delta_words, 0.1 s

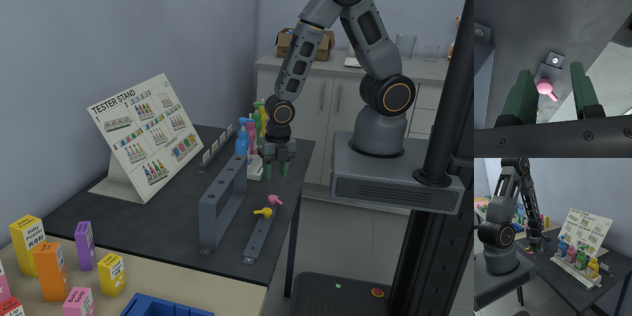R 122 530 1009, 0 100 0, 96 0 29, 38. Base. Camera 609, 1 44 90, 100 -2 0

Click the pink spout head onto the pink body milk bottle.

R left 6 down 20 near 41 ccw 16 B500500500
